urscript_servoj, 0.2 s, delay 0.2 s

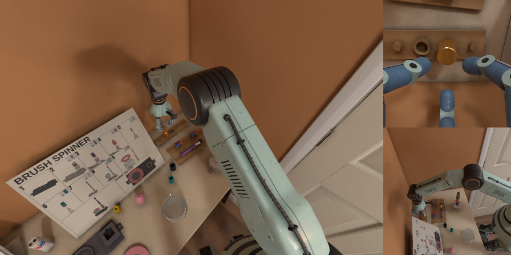R joints -16 49 64 -3 59 -74, 603 171 109, 0 -1 -100, -1 100 -1, 40, tips 0 -28 146, 24 14 147, -24 14 147. Torso joints 282. Base. Camera 46 189 728, 62 -18 -77, -28 -96 0
servoj([-0.2720, 0.8571, 1.1242, -0.0477, 1.0340, -1.2833])
rq_move(184)
set_thumb([0.000, -0.028, 0.146])
set_index([0.024, 0.014, 0.147])
set_middle([-0.024, 0.014, 0.147])
set_torso([0.282])
set_base([0.000, 0.000, 0.0000])

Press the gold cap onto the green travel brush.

servoj([-0.2688, 0.9183, 1.1328, -0.0495, 0.9643, -1.2827])
